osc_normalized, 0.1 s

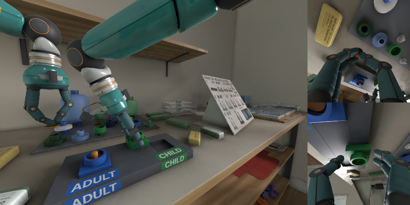R 451 158 51, 32 -32 -89, 72 69 1, 71, tips 0 -45 145, 12 44 147, -12 44 147. L 385 382 103, 0 0 -100, 96 -27 0, 0, tips 0 9 145, 12 -8 146, -12 -7 147. Base. Camera 181 24 183, 96 26 -11, 26 -97 0

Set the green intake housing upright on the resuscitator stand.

[-0.021, 0.013, 0.087, 0.034, 0.037, -0.028, -0.14, 0.000, 0.000, 0.000, 0.000, 0.000, 0.000, 0.000, 0.000, 0.000, 0.000, 0.000, 0.000, 0.000, 0.000, 0.000, 1.00, 0.000, 0.000, 0.000, 0.000, 0.000, 0.000, 0.000, 0.000, 0.000, 0.000, 0.000, 0.000]
